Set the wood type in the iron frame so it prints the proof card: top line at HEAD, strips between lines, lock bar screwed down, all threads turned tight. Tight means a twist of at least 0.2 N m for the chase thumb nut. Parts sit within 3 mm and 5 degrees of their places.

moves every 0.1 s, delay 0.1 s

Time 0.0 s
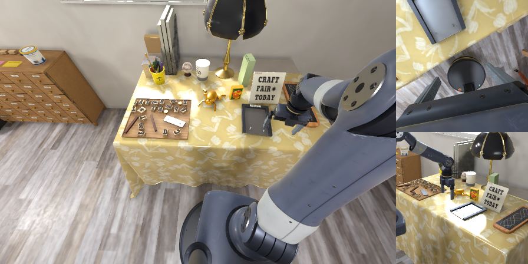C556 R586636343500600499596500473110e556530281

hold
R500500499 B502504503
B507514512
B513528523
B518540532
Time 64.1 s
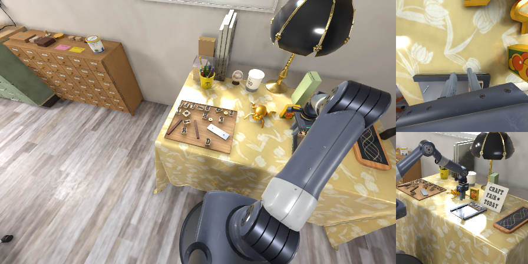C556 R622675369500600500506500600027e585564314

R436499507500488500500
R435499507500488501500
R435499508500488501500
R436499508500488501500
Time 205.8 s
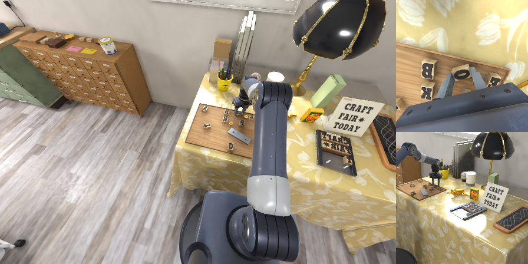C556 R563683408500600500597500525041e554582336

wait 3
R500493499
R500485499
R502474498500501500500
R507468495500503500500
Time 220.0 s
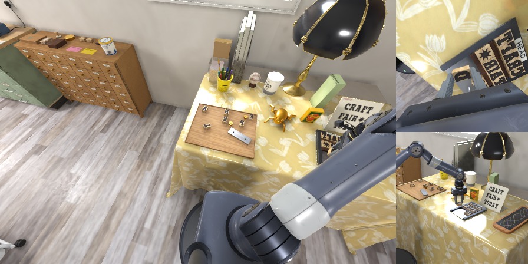C556 R671671334499600500554500584041e610572295

R520501497500487499500
R510505499500493499500
R504508500500497500500
R501508500
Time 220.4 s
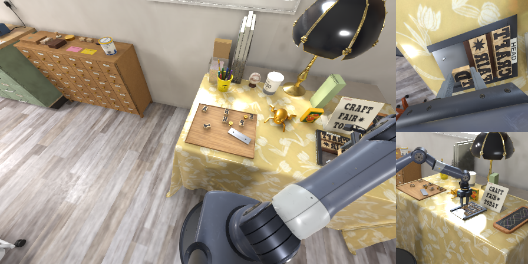C556 R679673334500600500538500592041e614578295

R500505499
R499502499
hold
hold
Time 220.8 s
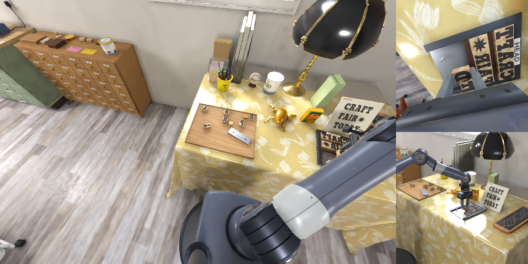C556 R679675333500600500538500593041e614579295

hold
hold
R498499500
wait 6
R498503499
R498507499
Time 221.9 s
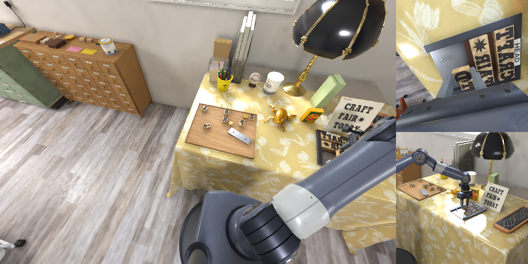C556 R679675334500600500538500593041e614579295

R499510499
R499512499
R500512499
R500509500
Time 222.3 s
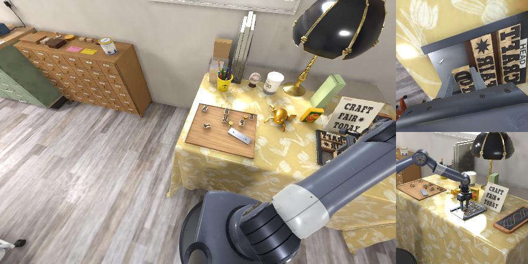C556 R678680333499600500538500593041e615581295

R501505500
R501502500
R502500500
hold
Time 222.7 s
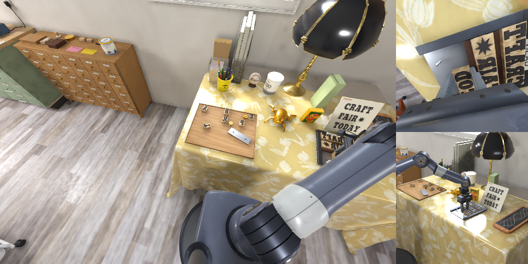C556 R679683334500600500538500593041e616583296

R501499500
R501499500
hold
hold
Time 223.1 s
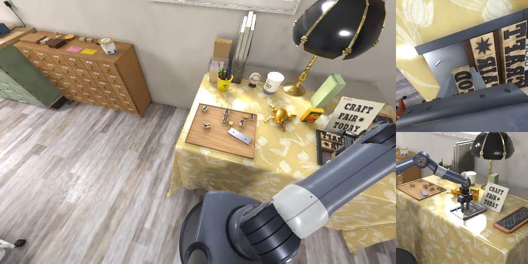C556 R679683334499600500538501593041e616584296

R500499500501500499510
R500499500501500499505
R499498499
R499497499
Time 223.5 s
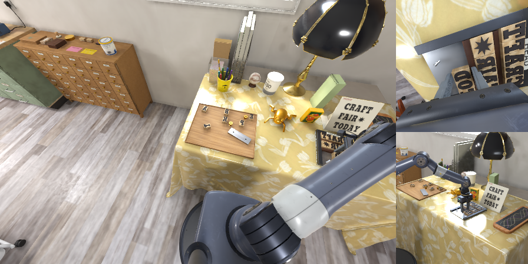C556 R679683334500600500538500593046e616583296

R499493499
R499488500
R496483501
R491482503500500500508
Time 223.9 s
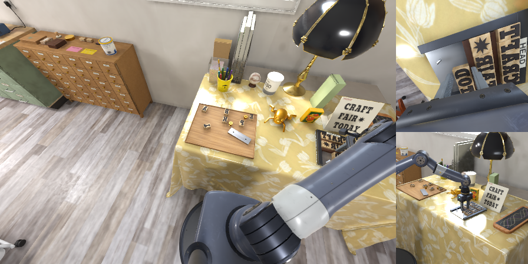C556 R679678334500600501538500593046e615580295

R479487510
R466494517
R453498523
R444499527500501500500
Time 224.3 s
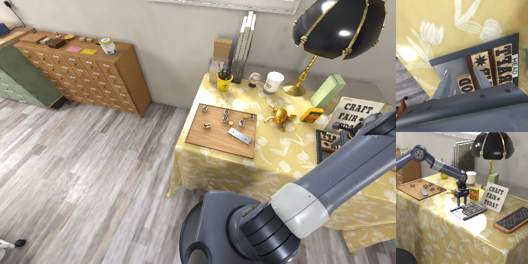C556 R665675341500600500538500593054e607571299

R439499530
R438499530
R439499530500501501500
R439499530
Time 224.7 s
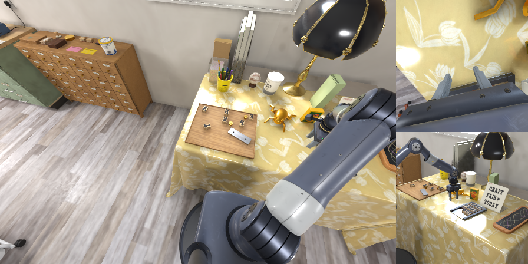C556 R642675352500600500539500592054e597564304

R439499530
R440499529500501500500
R439499529
R440499529
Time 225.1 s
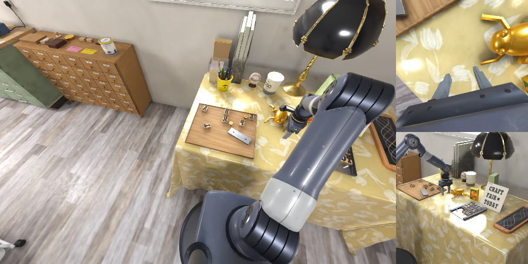C556 R615675366501600500540500592054e583560312

R438499530501501501500
R439499529
R439499529
R439500530
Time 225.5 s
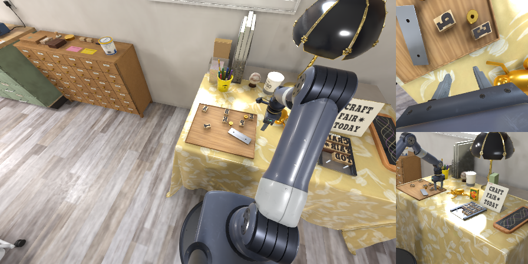C556 R585675381500600500541500591054e565560321

R440499530500501500500
R440499529
R440499528
R440499529501501501500
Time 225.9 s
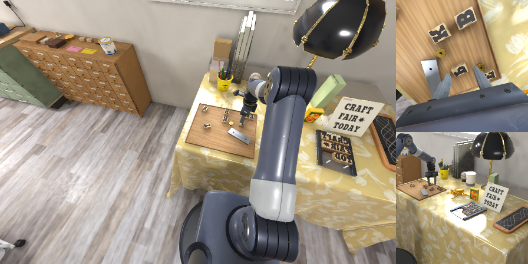C556 R562675392501600500542500591054e554563326

R438499529
R439499529
R443499528
R445499526500501501500
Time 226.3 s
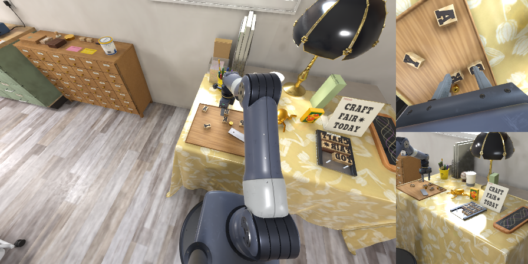C556 R535675406501600500543500590054e540572332

R450499523
R458499520
R470499515
R480500509
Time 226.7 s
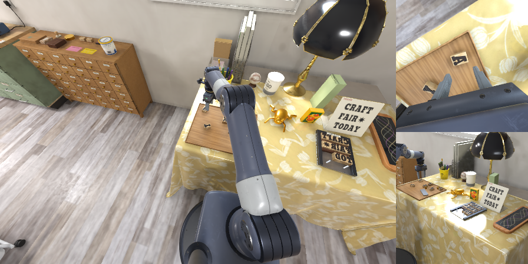C556 R514675416500600500544500590054e529586337

R489502505
R496504502
R499504500
R500504499
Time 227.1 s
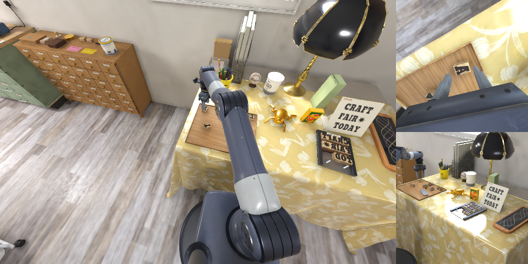C556 R510676418500600500544500590054e526593339

hold
hold
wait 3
R502499499
hold
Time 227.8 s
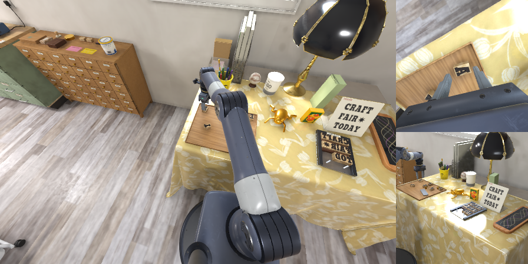C556 R510677418500600500544500590054e526593339

hold
hold
R501502499
R501506499
R501511499
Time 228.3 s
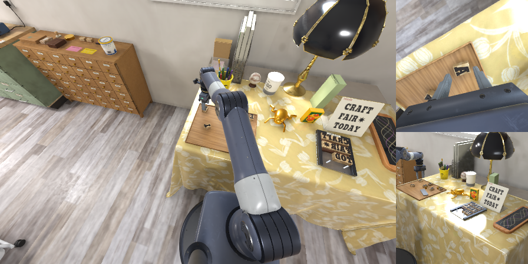C556 R510678418500600500544500590054e526594339

R501513499
R501510499
R501504499
R501501499
